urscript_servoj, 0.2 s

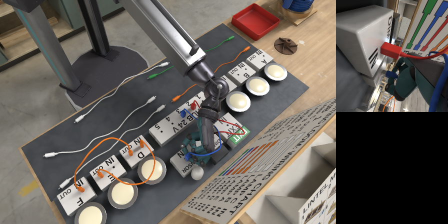R joints 21 74 328 -77 -59 24, 779 -483 69, -48 -77 -42, 85 -53 2, 0, tips 18 35 104, 19 60 104, 7 32 70, -7 29 66, -17 30 61. Torso joints 685. Base. Camera 832 -714 769, -22 44 -87, 88 47 1
servoj([0.3614, 1.2973, 0.328, -1.3449, -1.0220, 0.4109])
rq_move(255)
set_thumb([0.018, 0.035, 0.104])
set_index([0.019, 0.060, 0.104])
set_middle([0.007, 0.032, 0.070])
set_ring([-0.007, 0.029, 0.066])
set_little([-0.017, 0.030, 0.061])
set_torso([0.685])
set_base([0.000, 0.000, 0.0000])

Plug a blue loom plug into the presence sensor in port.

servoj([0.3615, 1.2956, 0.328, -1.3445, -1.0220, 0.4109])
rq_move(254)
set_thumb([0.018, 0.042, 0.100])
set_index([0.021, 0.051, 0.099])
set_ring([-0.008, 0.029, 0.063])
set_little([-0.015, 0.030, 0.063])
